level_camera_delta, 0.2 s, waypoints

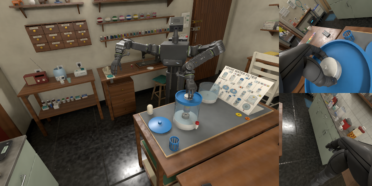R -207 437 1087, 0 100 -1, -39 -1 -92, 81, tips 13 -10 103, 18 89 104, 3 90 105, -11 90 102, -24 88 86. L 313 548 837, 0 100 0, -5 0 100, 50, tips 13 -7 105, 20 -70 105, 6 -71 105, -8 -34 49, -18 -34 44. Base. Camera 1570, -3 52 86, 100 7 0

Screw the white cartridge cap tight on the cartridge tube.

R500500499 L500505502500564501485t501465492i498519497m499519496r500499499l500500500 B500500500
